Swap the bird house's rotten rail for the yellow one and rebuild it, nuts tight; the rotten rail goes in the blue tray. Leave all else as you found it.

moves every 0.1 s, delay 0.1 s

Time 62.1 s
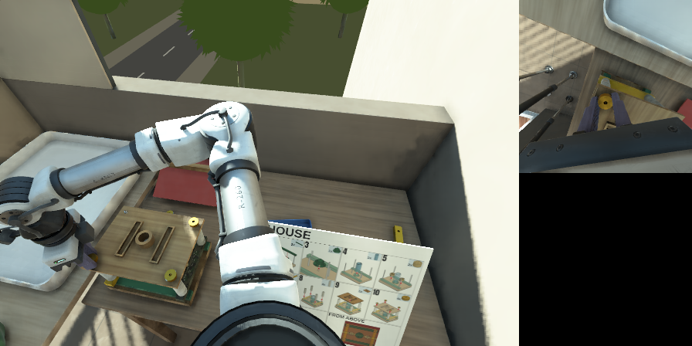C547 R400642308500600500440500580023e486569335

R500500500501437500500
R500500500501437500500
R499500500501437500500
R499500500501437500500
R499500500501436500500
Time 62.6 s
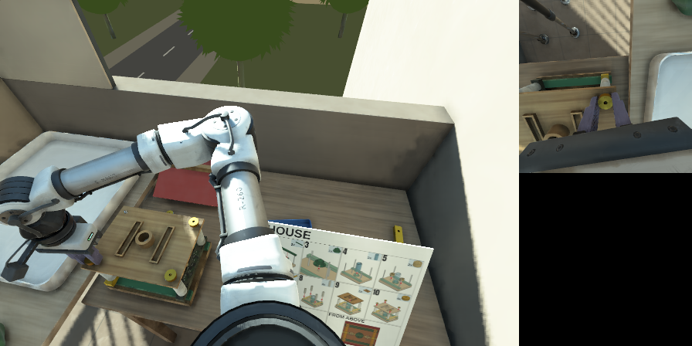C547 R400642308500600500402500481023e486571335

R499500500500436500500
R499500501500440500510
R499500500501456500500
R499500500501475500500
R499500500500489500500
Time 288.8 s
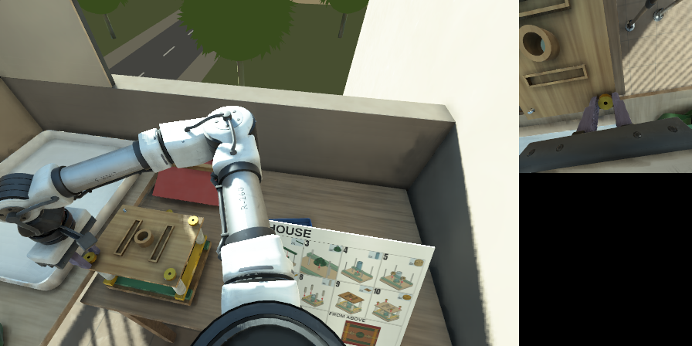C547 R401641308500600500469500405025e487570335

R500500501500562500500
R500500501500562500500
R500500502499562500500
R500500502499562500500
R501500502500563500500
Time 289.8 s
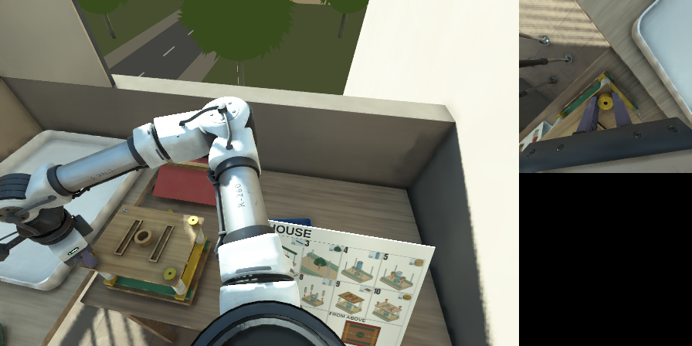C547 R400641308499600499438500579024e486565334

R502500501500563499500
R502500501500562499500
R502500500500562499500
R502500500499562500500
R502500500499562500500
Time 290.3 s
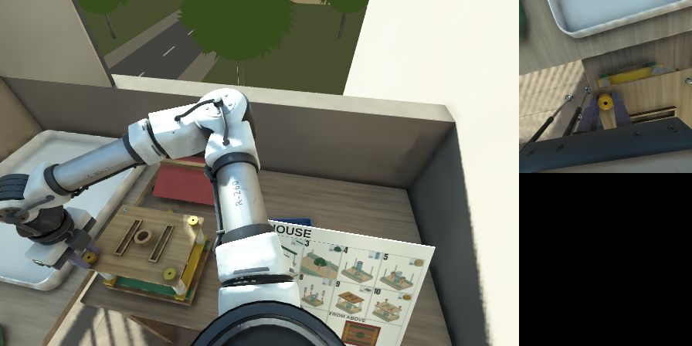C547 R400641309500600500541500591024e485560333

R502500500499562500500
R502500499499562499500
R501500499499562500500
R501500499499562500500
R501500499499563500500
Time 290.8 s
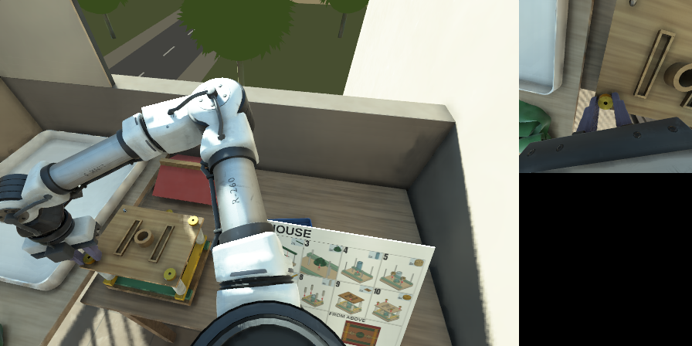C547 R401641309500600501600500507024e484555332

R501500499499559500510
R500500499499543500508
R500500499499521500500
R500500499500486500500
R500500500500457500500
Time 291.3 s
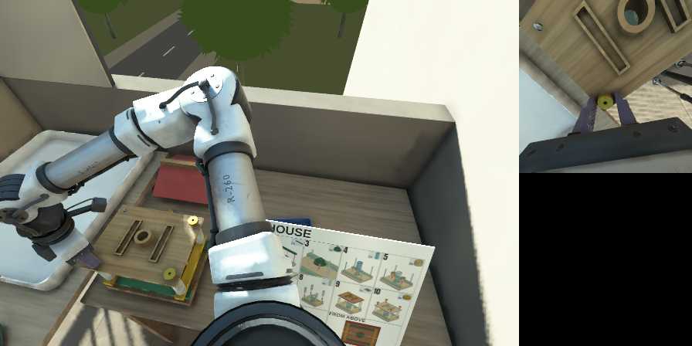C547 R401641309500600500580500440032e483552331

R500500500500442500500
R500500501500439500500
R500500500501439500500
R500500500501439500500
R500500500500438500500
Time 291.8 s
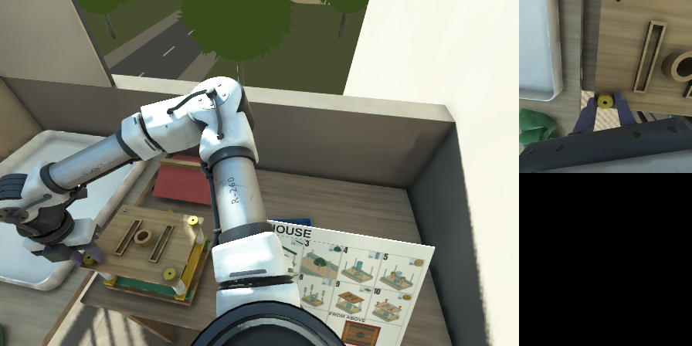C547 R401641309500600500593500536032e485558332

R500500501500438500500
R500500501500439500500
R501500500501439500500
R500500500500439500500
R500500500500439500500
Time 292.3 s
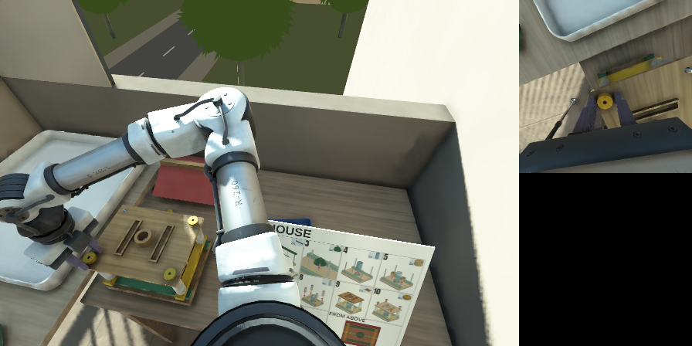C547 R401641309500600500511500599032e486562334

R500500500500439500500
R500500500501439500500
R500500500501439500500
R500500500500438500500
R500500500500438500500
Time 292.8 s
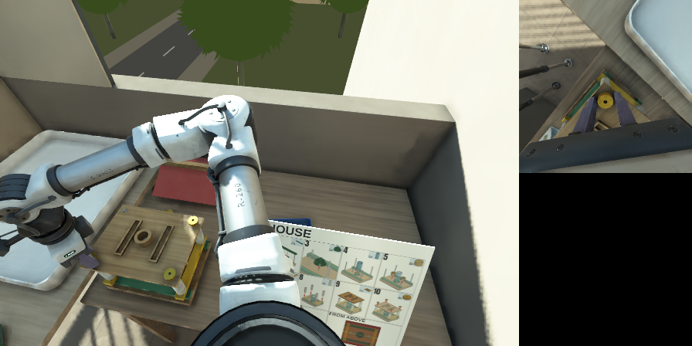C547 R401641309500600500417500556032e486566335

R500500500500439500500
R500500500501439500500
R500500500501439500500
R500500500500439499500
R500500500500439499500
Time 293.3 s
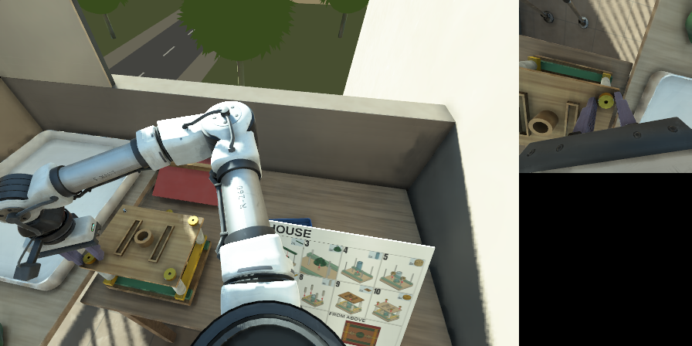C547 R401641309500600500412500453032e487569335

R500500500500439500500
R500500500501442500485
R500500500501457500500
R500500500500475500500
R500500500500489500500
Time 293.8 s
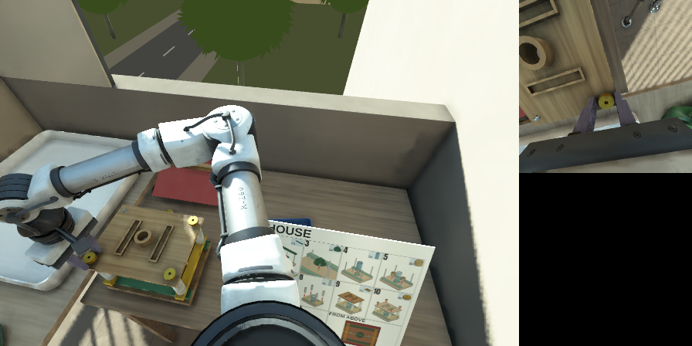C547 R401641309500600500484500401032e487571335

hold
hold
hold
R500500501500501500493
R500500501500500500504
hold
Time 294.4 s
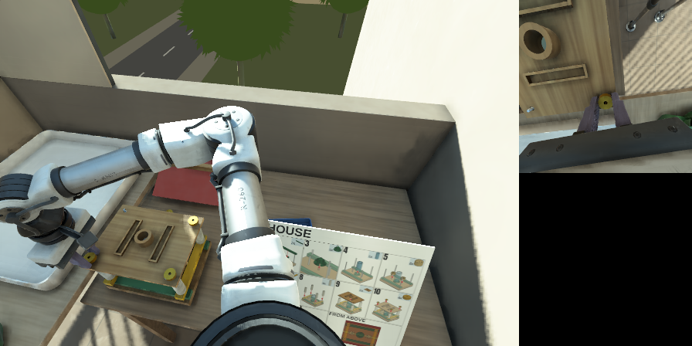C547 R401641308500600500489500401023e487571335

hold
R500500501500525500500
R500500501500549500500
R500500501500561500500
R500500501500562500500
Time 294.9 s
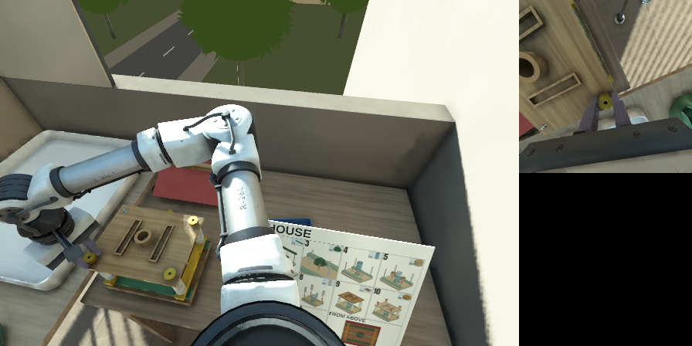C547 R401641308500600500441500420023e486569335

R500500501499562500500
R501500501499562500500
R501500501500562500500
R501500501500562500500
R501500501500562500500e501498500
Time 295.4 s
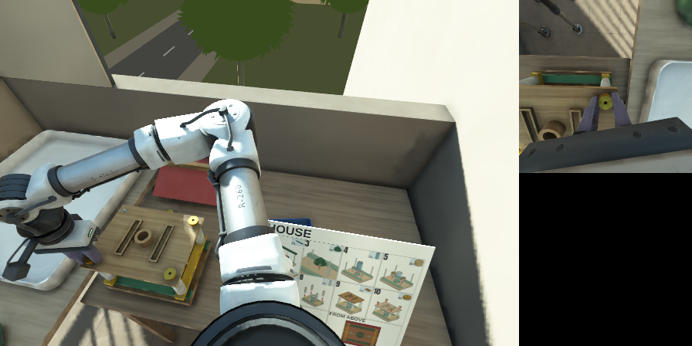C547 R401641308500600500401500515023e486566335

R501500501500562500500
R501500501500563500500
R501500501500563500500
R501500501500562500500
R502500501500562500500
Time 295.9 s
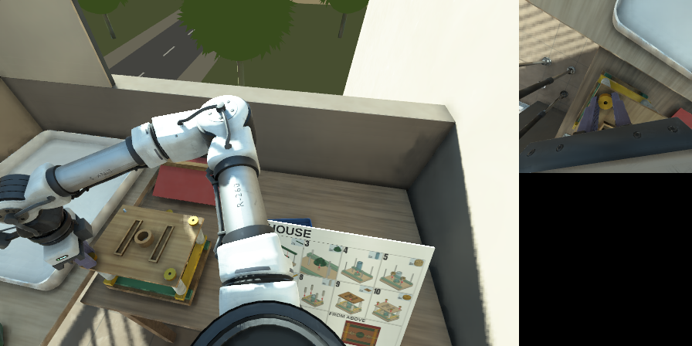C547 R400641308500600500467500594023e486564334

R502500501500562500500
R502500500499562500500
R502500500499562500500
R501500500499562500500
R501500500499562500500
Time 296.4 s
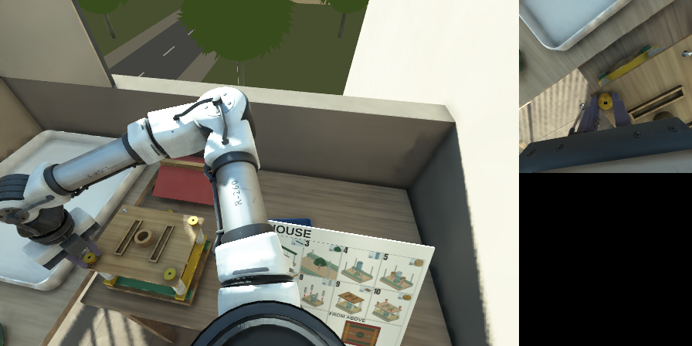C547 R400641309500600500568500574023e485560333

R501500500499563500500
R501500499499562500500
R501500499499562500500
R501500499499562500500
R501500499499558500510
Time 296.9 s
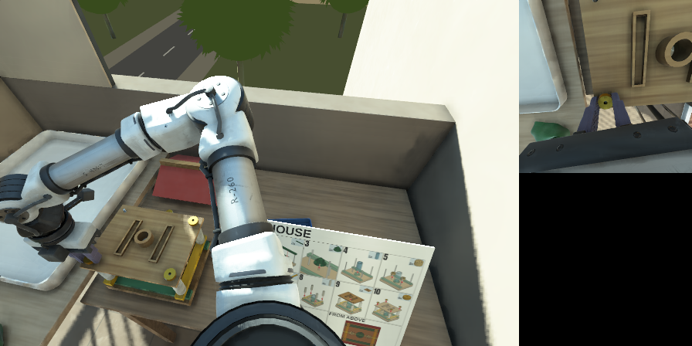C547 R401641309500600500596500473023e484555331

R500500499500542500500
R500500499500521500500
R500500500500487500500
R501500500500457500500
R500500500500442500500
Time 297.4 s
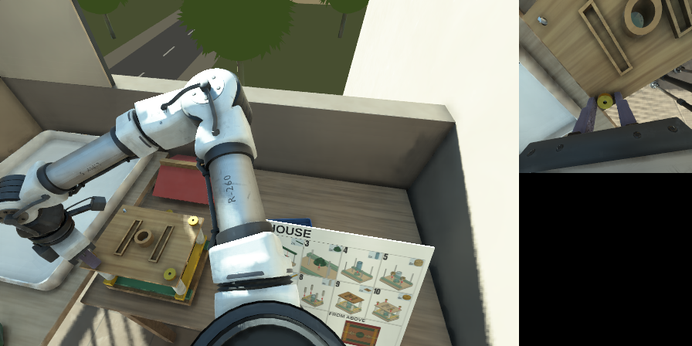C547 R401641309500600500593500463033e484554331

R500500500500439500500
R500500500500439500500
R500500501500439500500
R500500500501439500500
R500500500501438500500
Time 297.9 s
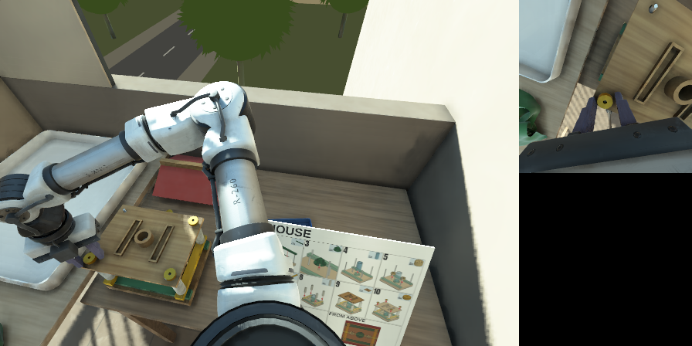C547 R401641309500600500577500564033e485559333

R500501500500438500500
R500500501500439500500
R500500501500439500500
R500500500501439500500
R500500500501439500500
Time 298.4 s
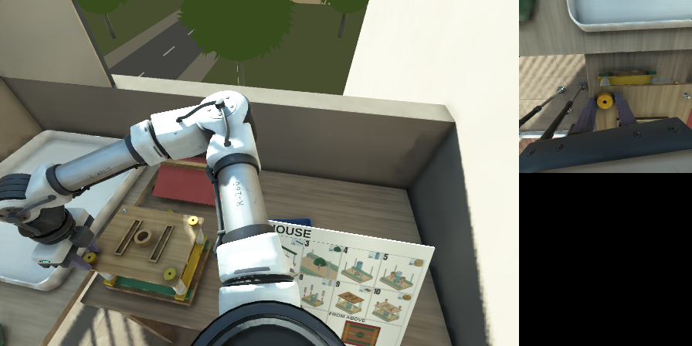C547 R401641309500600500479500598033e486564334

R500500500500439500500
R500500500500439500500
R500500500500439500500
R500500500501438500500
R500500500501438500500
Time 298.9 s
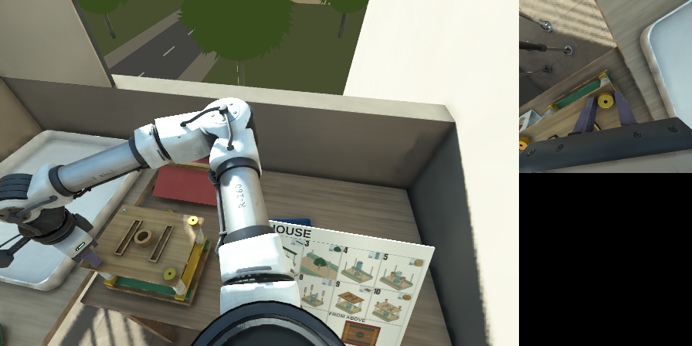C547 R401641309500600500404500527033e486567335

R500500500500439500500
R500500500500439499500
R500500500501439500500
R500500500501439500500
R500500500500439500500
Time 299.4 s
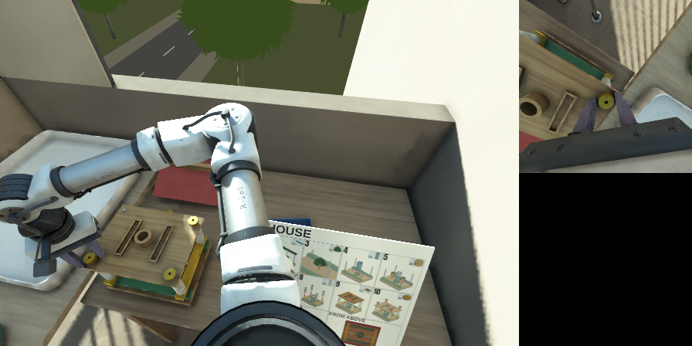C547 R401641309500600500431500427033e487569335

R500500500500442499480
R500500500500457500500
R500500500501479500500
R501500501501513500500
R501500501500542500500
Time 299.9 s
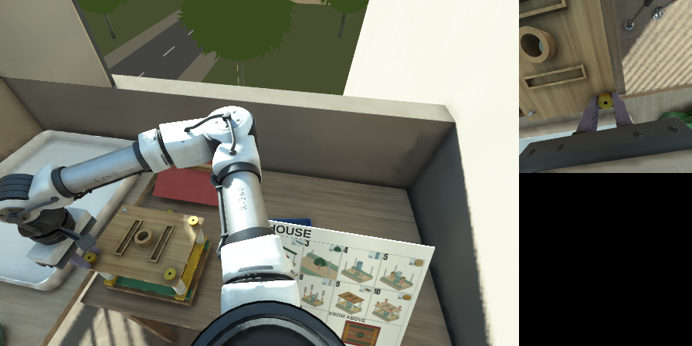C547 R401641308500600500477500403025e487571335

R501500501500557500500
R501500501500560500500
R500500501500561500500
R501500501499561500500
R501500501499561500500
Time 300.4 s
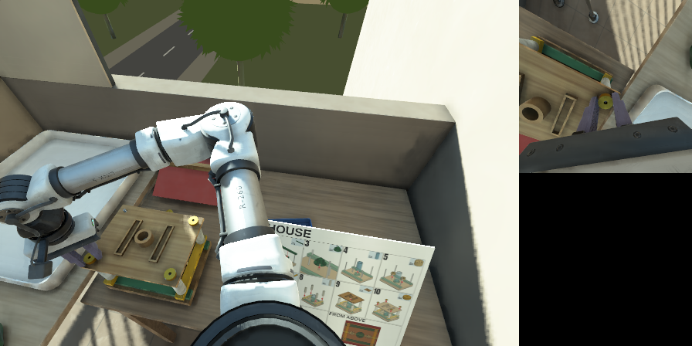C547 R400641308500600500405500469025e486568335

R501500501499561500500e502497500
R501500501500561500500
R501500501500561500500
R501500501500561500500
R501500501500561500500
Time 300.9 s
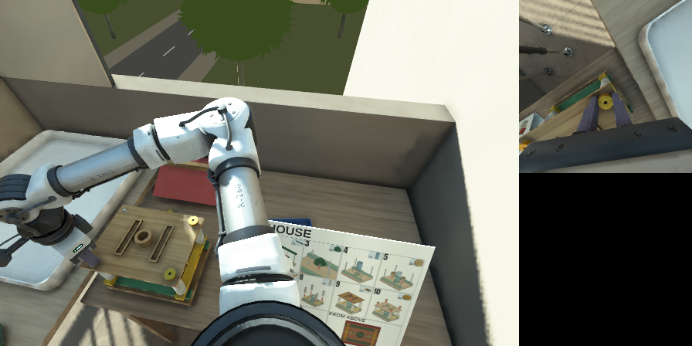C547 R400641308500600500427500568025e486566334

R501500501500561500500
R501500501500561500500
R501500501500560500500
R501501500499560500500
R501500500499561500500e500495499
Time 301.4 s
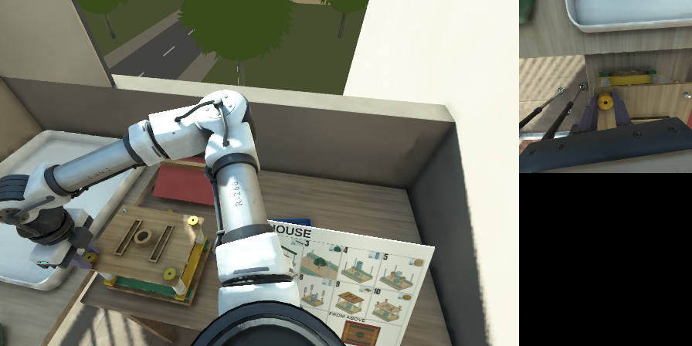C547 R400641309500600500522500597025e485562334

R501500500499559500500
R501500500500543500500
R501500500500526500500
R501500500500512500500
hold
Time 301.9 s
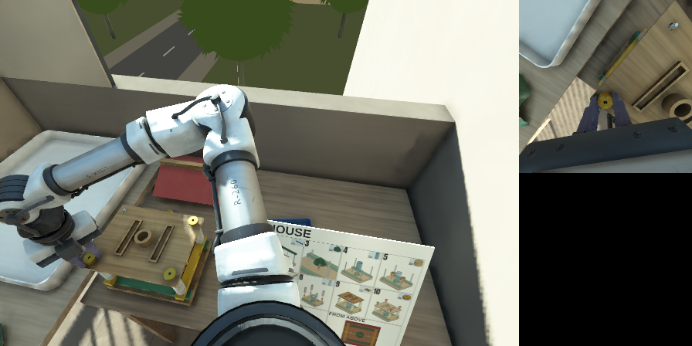C547 R401641308500600500577500564024e485560333

hold
R500500501500511500500
R500500501500522500500
R500500501500528500500
R500500500500527500500
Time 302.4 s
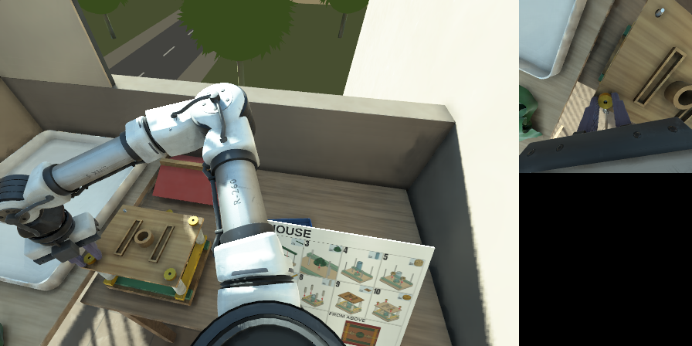C547 R401641309500600500590500544023e485559333

R501500500500519500500
hold
hold
hold
R501500500500501500519
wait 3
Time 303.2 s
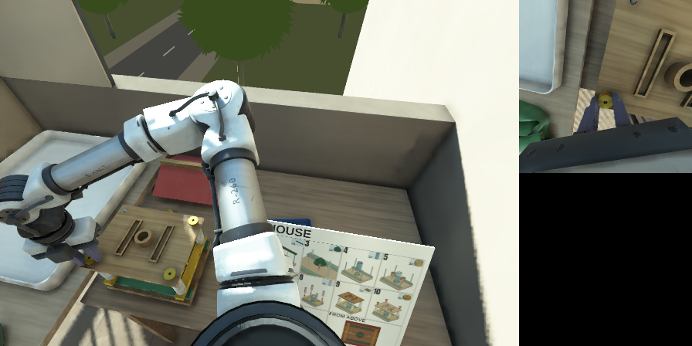C547 R401641308500600500596500529023e485558333

hold
R500500500
hold
hold
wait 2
R500488500
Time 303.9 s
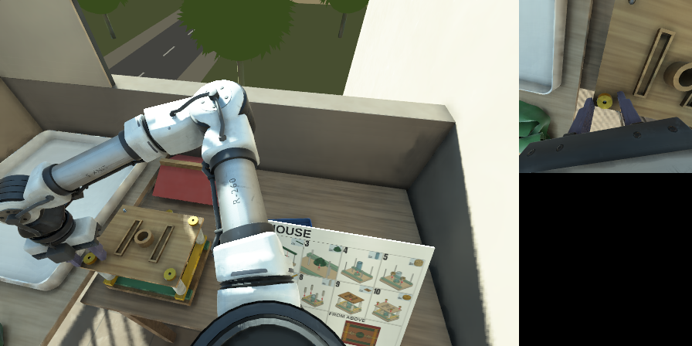C547 R401641309500600500596500528042e485558333

R501475502500499500500
R504466510500493500500
R507467521500486500500
R512479536500476499500
R517494547500468499500
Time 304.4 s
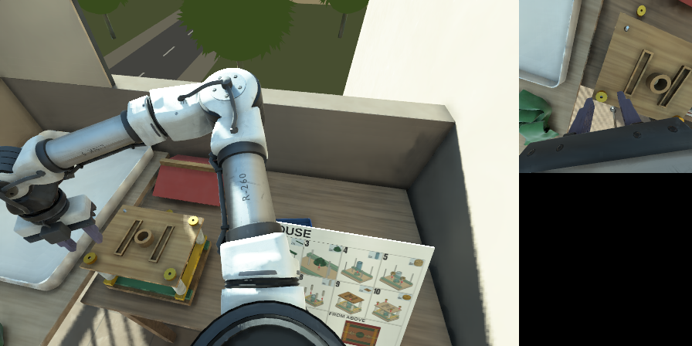C547 R403628317500600500589500546042e492553332

R519504553500464500500
R520508555500463500500
R520509555500462500500
R519510555501462500500
R519513553501463500500
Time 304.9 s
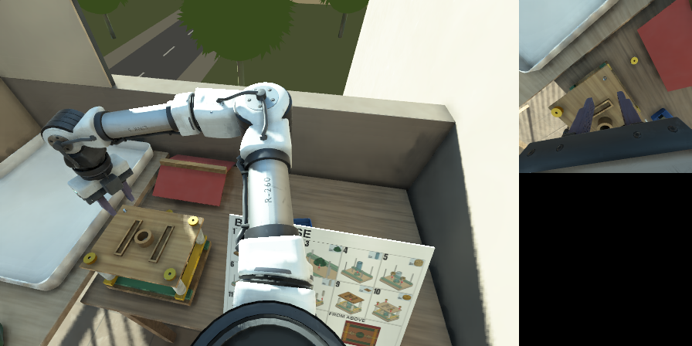C547 R413631344500600500543500590042e503561335

R518519551501465500500
R516530544500470500500
R512541535500476500500
R507551522500484500500
R503555512501491500500
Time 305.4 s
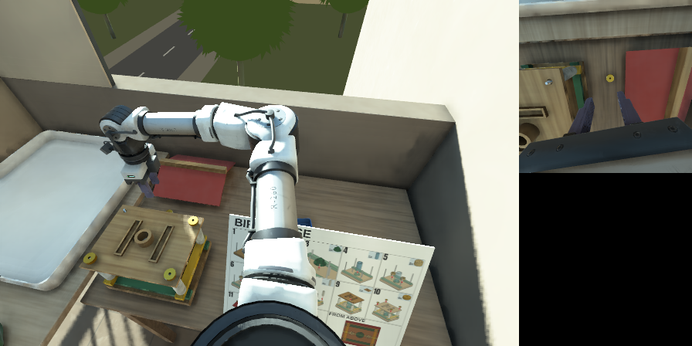C547 R421648364500600499496501600042e505574336

R501556504
R500552501
R500541500
R499528500
R499514500
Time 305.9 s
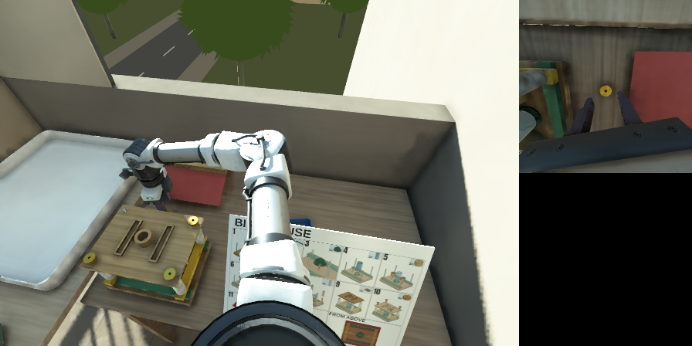C547 R421671366500600500493500600042e503586336

hold
hold
R500500500
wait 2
R501509500
R501517501
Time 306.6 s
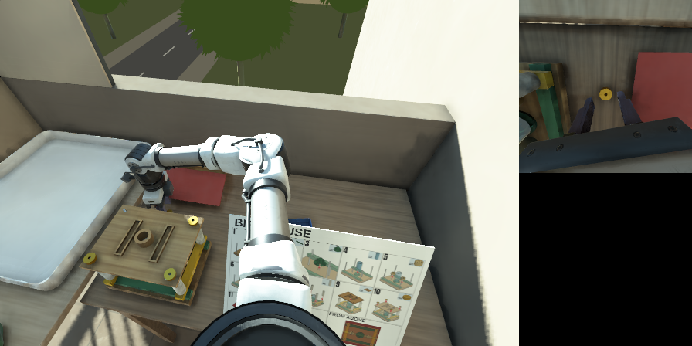C547 R421674366500600500493500600042e502587336

R501520501
R500516500
R500510500
hold
hold
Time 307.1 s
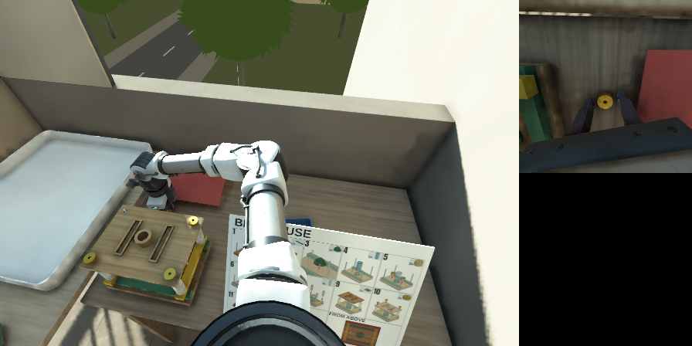C547 R421681366500600500493500600042e501591336

R500500499500500500475
hold
hold
hold
hold
hold
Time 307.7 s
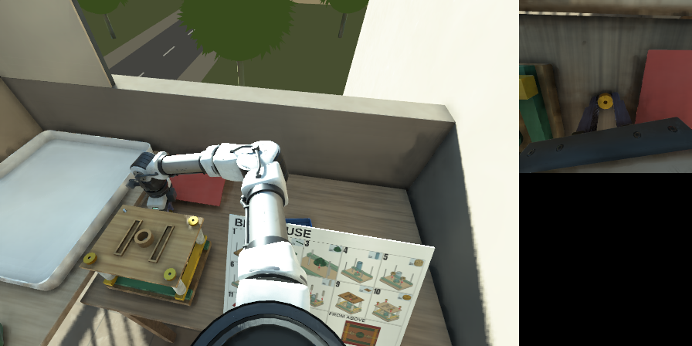C547 R421681366500600500493500600024e501591336

R500500500500500500491
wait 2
R500487500
R500473500
R500456500500499500500
R500448499500497500500
R498442497500489500500
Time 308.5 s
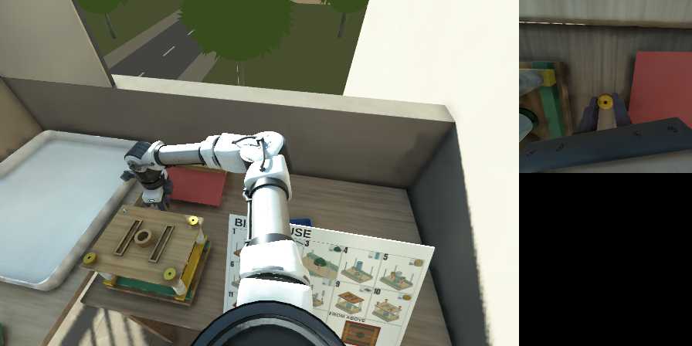C547 R421665365500600500491500600024e504582337

R496444493500479500500
R493453489500466500500
R491465486500456500500
R490477485500450499500
R490484484500449499500
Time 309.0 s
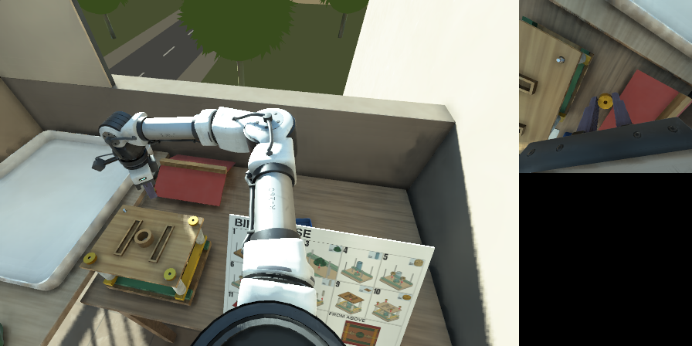C547 R418644360500600500435500576024e504571336

R490487485500449500500
R490487485500448500500
R490487484500448500500
R490487484500448500500
R490488484500448500500
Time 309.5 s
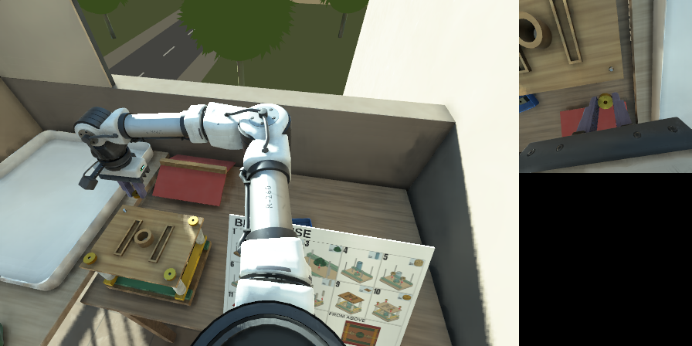C547 R413637352500600500400500495024e502570336

R490488484500449500500
R490488485500449500500
R491489485500451500500
R492496487500458500500
R494505490500468500500
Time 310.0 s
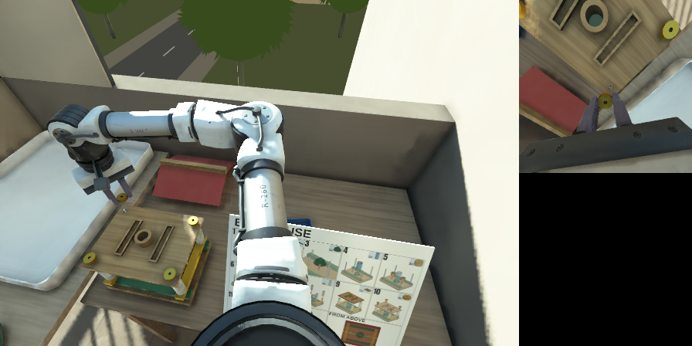C547 R408632344500600500439500421024e498569336

R496514495500481500500
R498519498500491500500
R499514500
hold
R500500500
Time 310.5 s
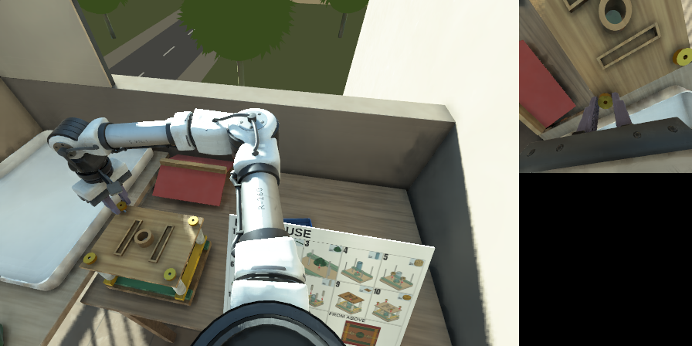C547 R407638343500600500455500411024e497572336

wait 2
R501500500
R501501500501499500500
R501502500
R500503500
R500503500
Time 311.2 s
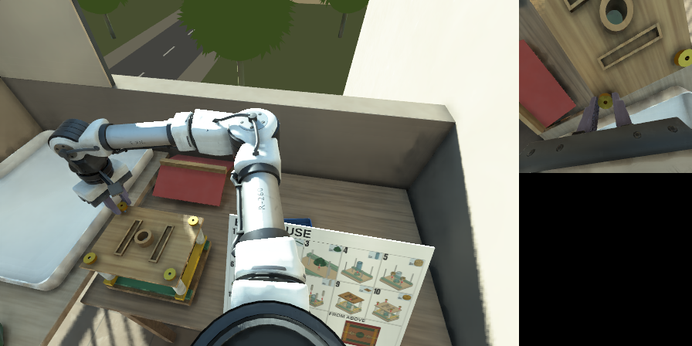C547 R407638343500600500455500411024e497573336

R500503500
R500504500
R500504499
R500504500
R500503500
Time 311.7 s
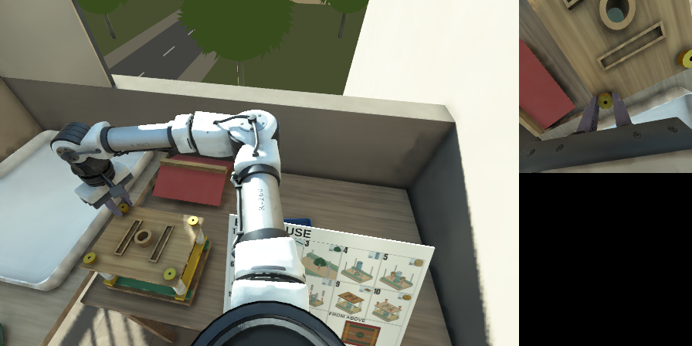C547 R407640343500600500455500411024e497574336

R500502500
hold
hold
R500502500500524500500
R500502500499549500500
R500502500499561500500e500501500
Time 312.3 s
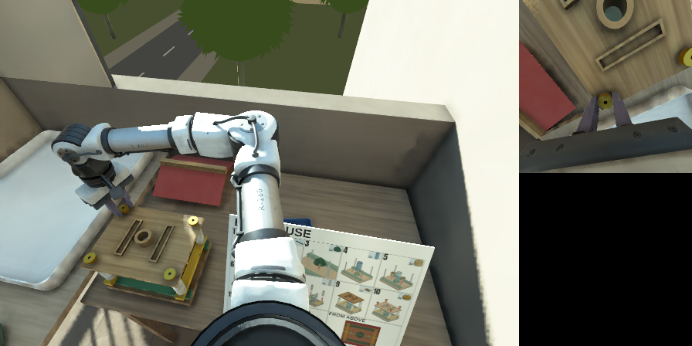C547 R407641343500600500437500422024e497573336

R500502500499561500500
R500502500499562500500
R500502500500562500500
R500502500500562500500
R499502500500562501500
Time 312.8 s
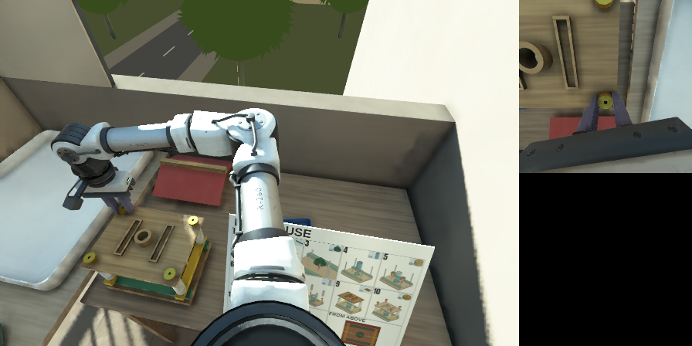C547 R407641343500600500402500518024e497572336

R499502500500562501500
R499502500499562501500
R499502500499562501500
R499502500500562500500e499500500
R499502500500562500500
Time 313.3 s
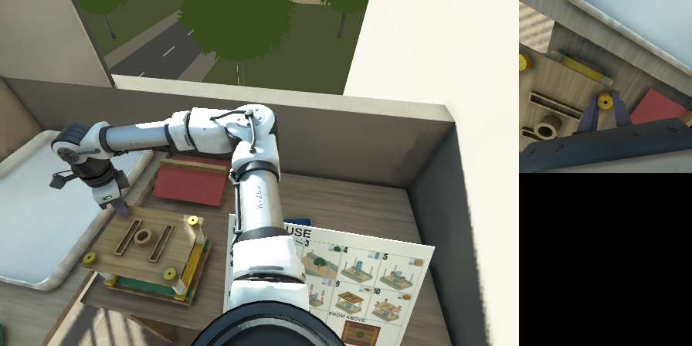C547 R407641343500600500470500595024e496570336

R499502500500562500500
R499502500500562501500
R499502500500562501500
R499502500500562501500
R499502500499562500500
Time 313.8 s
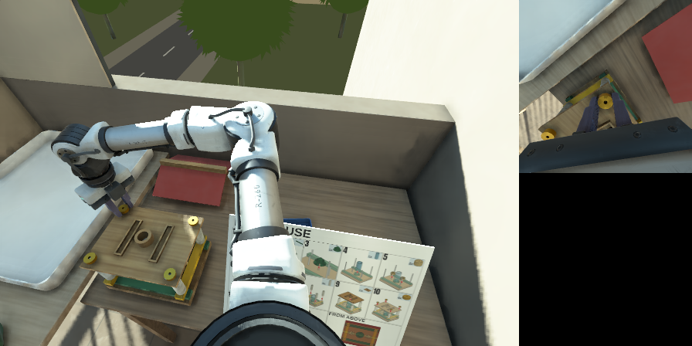C547 R407641343500600500571500571024e496568336

R499502500499562500500
R499502500500562501500
R499502500500562501500
R499502500500562501500
R499502500499562500500
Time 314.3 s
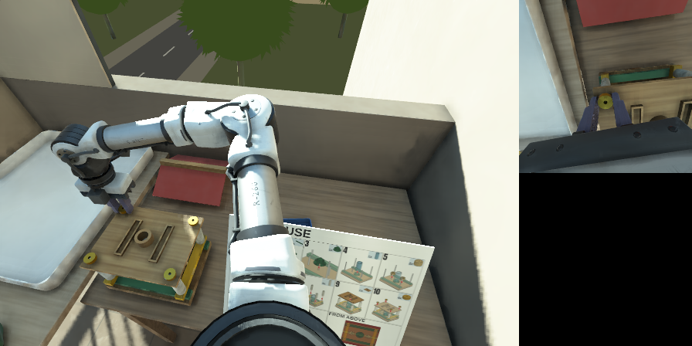C547 R407641343500600501596500471024e495564335

R499502500499559501510
R499502500500543501508
R500502500500521500500
R500501500500487500500
R500500500500458500500
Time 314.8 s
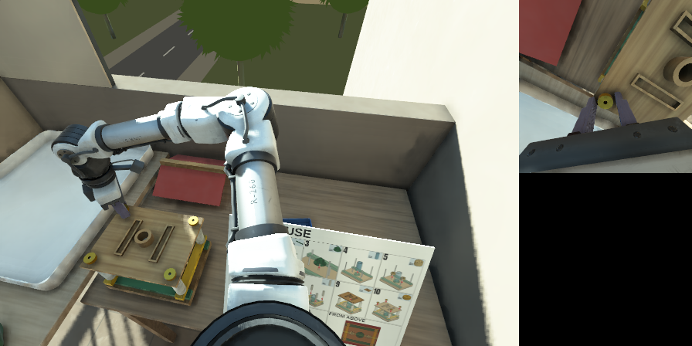C547 R407641343500600500554500416034e495562335

R500500500500442500500
R500500500500439500500
R500499500500439500500
R500500500501439500500
R500500500501439500500
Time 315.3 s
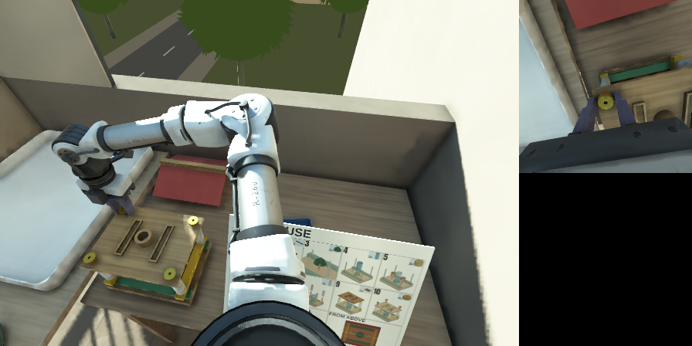C547 R407641343500600500600500502032e496566335

R500500500500439500500
R500500500500439500500
R500500501500439500500
R500500500500438500500
R500499500500438500500
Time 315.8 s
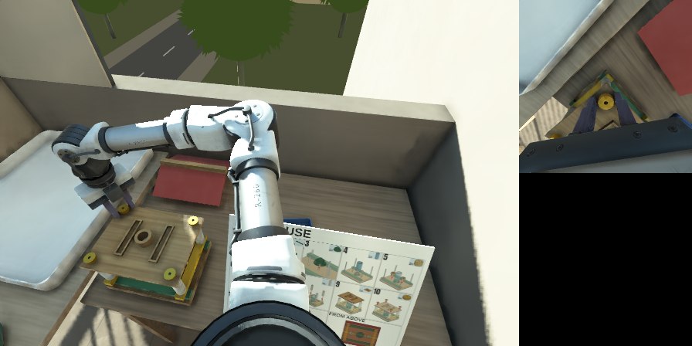C547 R407641343500600500545500589032e496569336

R500500500501439500500
R500500500501439500500
R500500500500439500500
R500500500500439500500
R500500500500439500500
